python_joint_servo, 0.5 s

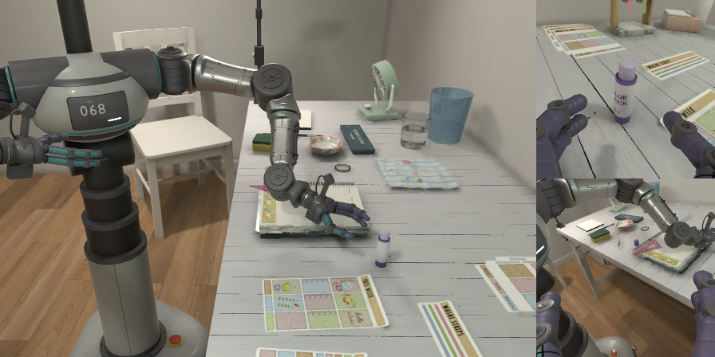R joints 132 31 25 93 33 -76 -26, 315 -69 242, -33 91 -26, 94 32 -9, 83, tips 0 -50 96, 8 49 97, -8 49 97. L joints 88 50 51 84 -5 57 39, 493 356 61, 87 43 -26, 44 -90 0, 50, tips 0 31 96, 8 -30 97, -8 -30 97. Torso joints 240. Camera 1030 -127 514, -78 43 -45, 49 87 0
right.servo_j([2.310, 0.535, 0.430, 1.624, 0.575, -1.318, -0.461])
right.gripper.move(0.083)
right.move_thumb(0.000, -0.050, 0.096)
right.move_index(0.008, 0.049, 0.097)
right.move_middle(-0.008, 0.049, 0.097)
left.servo_j([1.529, 0.874, 0.894, 1.469, -0.093, 1.002, 0.683])
left.gripper.move(0.050)
left.move_thumb(0.000, 0.031, 0.096)
left.move_index(0.008, -0.030, 0.097)
left.move_middle(-0.008, -0.030, 0.097)
torso.move(0.240)

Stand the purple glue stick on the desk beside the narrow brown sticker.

right.servo_j([2.311, 0.536, 0.429, 1.625, 0.575, -1.317, -0.461])
left.servo_j([1.451, 0.754, 0.910, 1.156, -0.088, 0.821, 0.744])
left.gripper.move(0.040)
left.move_thumb(0.000, 0.026, 0.096)
left.move_index(0.008, -0.025, 0.097)
left.move_middle(-0.008, -0.025, 0.097)
